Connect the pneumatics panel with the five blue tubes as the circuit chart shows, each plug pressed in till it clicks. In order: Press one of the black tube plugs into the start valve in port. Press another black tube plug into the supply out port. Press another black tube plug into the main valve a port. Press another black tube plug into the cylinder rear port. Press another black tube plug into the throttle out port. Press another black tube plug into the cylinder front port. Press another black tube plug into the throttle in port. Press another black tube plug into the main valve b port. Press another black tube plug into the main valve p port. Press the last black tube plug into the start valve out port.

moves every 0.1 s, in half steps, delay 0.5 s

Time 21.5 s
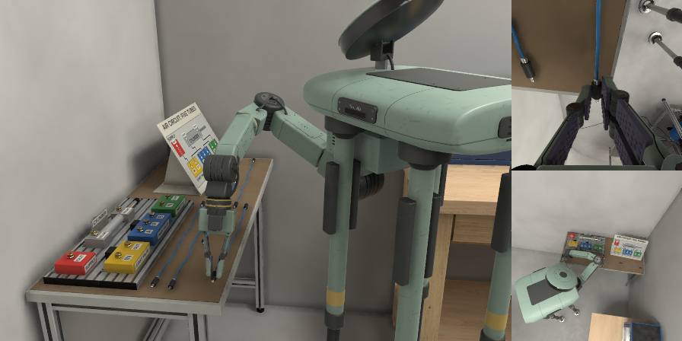C519 R472649498491595469600508495013e507575601

R486450488515474522500e480504479
R482452492514476524500e488496481
R474456497516476525500e484506484
R469460501517476523500e485510489
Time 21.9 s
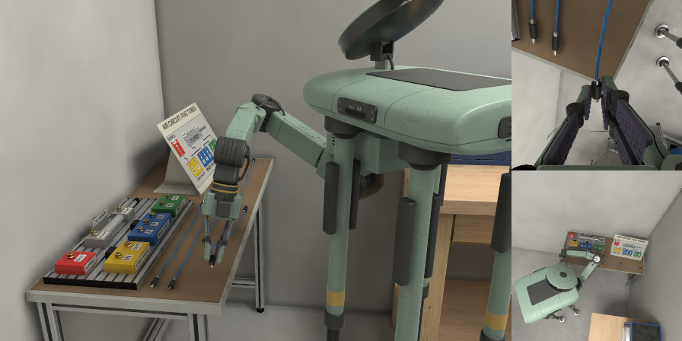C519 R471637496479595478596525516013e504576598

R462468506517474523500e498500496
R459474511516474525500e509492505
R457478515516474525500
R455484518514476524500
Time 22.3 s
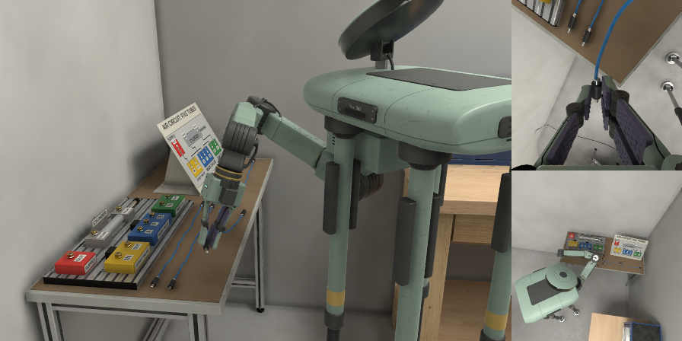C519 R468626494465592484585538537013e500577593

R454488520514476524500
R453490522516476525500
R455494523516476525500
R452498523517474523500
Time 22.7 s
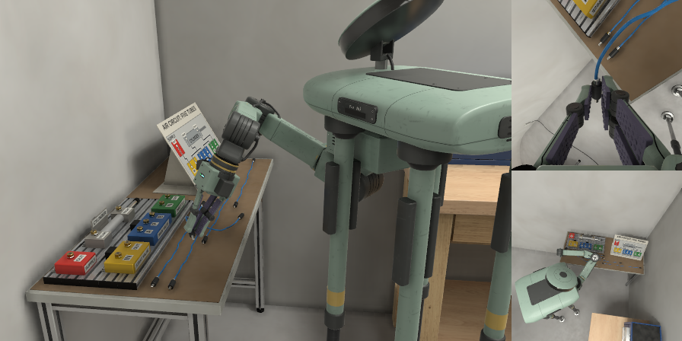C519 R461618495452587486567546558013e499577592

R454500524517474523500
R454500524516474525500
R454504524516474525500
R456506525514476524500
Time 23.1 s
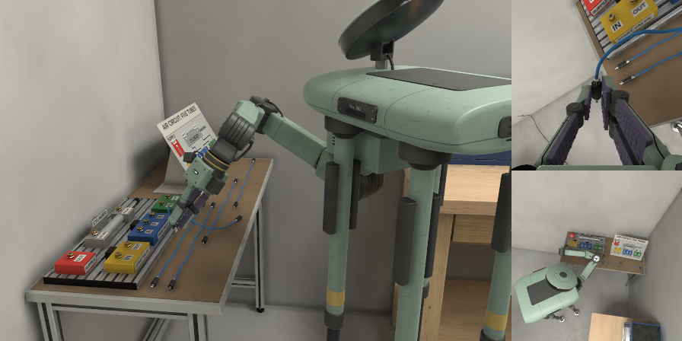C519 R451615499440578486546549574013e502577596

R455508527514476524500
R455510527514474524500
R453514526516474525500
R455516527517474523500
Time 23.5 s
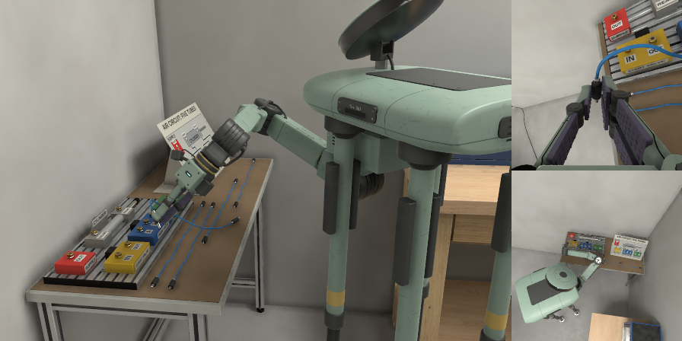C519 R440615504429568482522545587013e506581602

R456520525517474523500
R457524526514474524500
R461530524514476524500
R464534523516476525500e518532517
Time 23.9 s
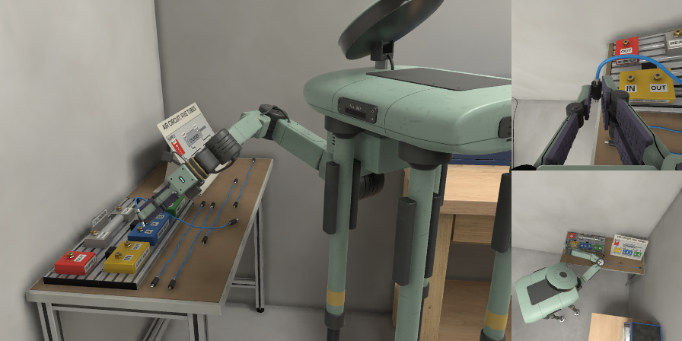C519 R430617509422557475497537593013e511587609

R468540521516476525500
R471544518515476522500
R479548513512480516500
R486546508506488510500
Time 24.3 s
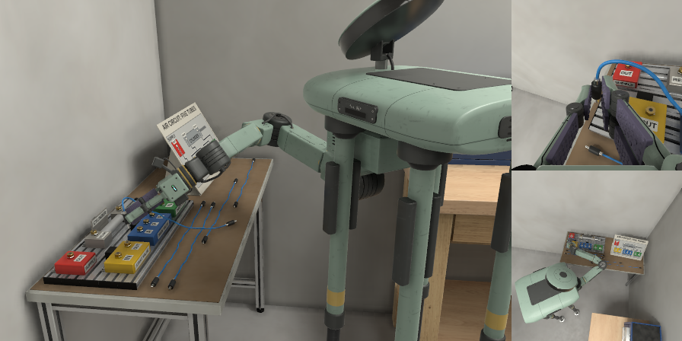C519 R420621515419547465473523594013e515595614

R493538505
R498528503
R500516500e498506499
Re498494499
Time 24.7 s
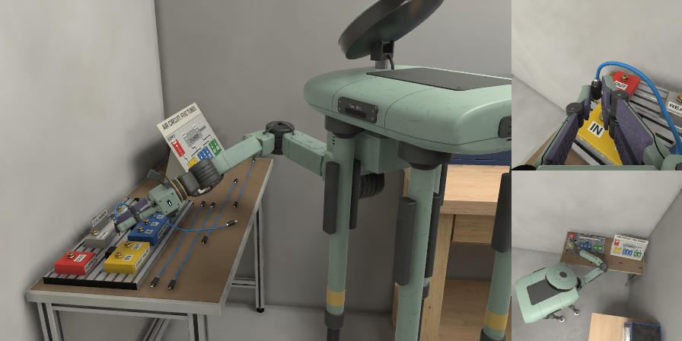C519 R413630519418536455454505588013e518603618

hold
hold
hold
hold
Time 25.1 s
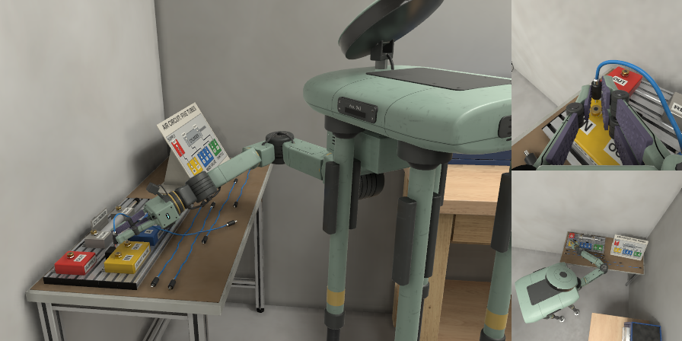C519 R411638520419534451449501586013e519611619

R502506501
R502514501
R502516501
R500514500
R500514500
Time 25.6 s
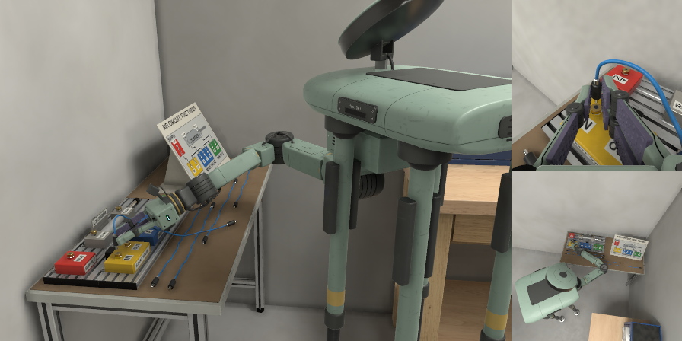C519 R411639520419534452449501586013e519610619

R500512500e502514501
R500510500501500498500e502514501
hold
hold
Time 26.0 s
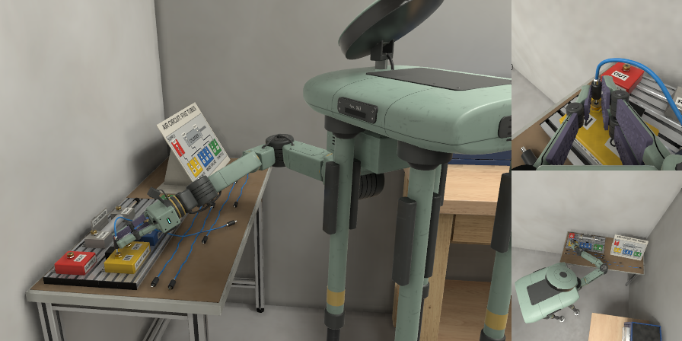C519 R411641520419534452449501586013e519613619

hold
R498514499
R498522499502500497500
R497528501
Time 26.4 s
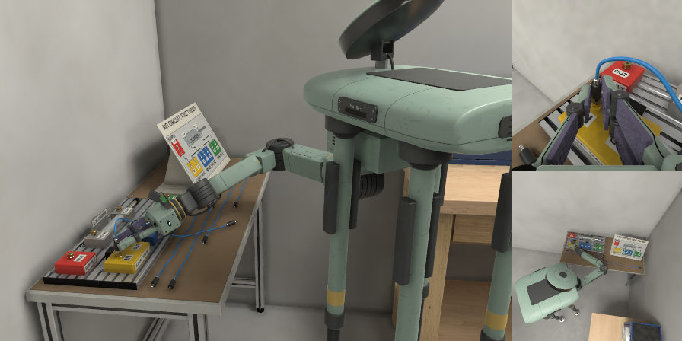C519 R411643520419534451449501586013e519616619

R497532501503500495500
R497530501
R497524501
R499514502
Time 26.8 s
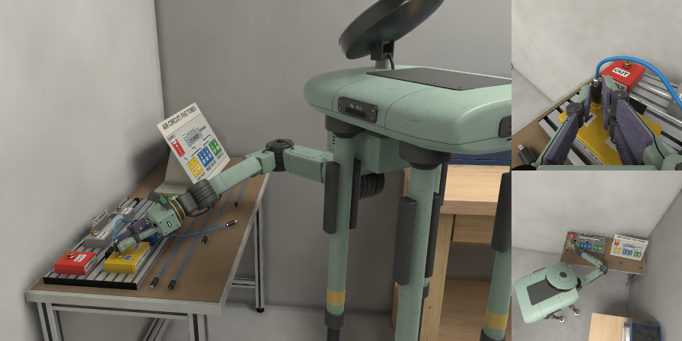C519 R411643520419533451449501586013e519617619

R499506502502502497500
R499504502
R499504502501500498500
hold
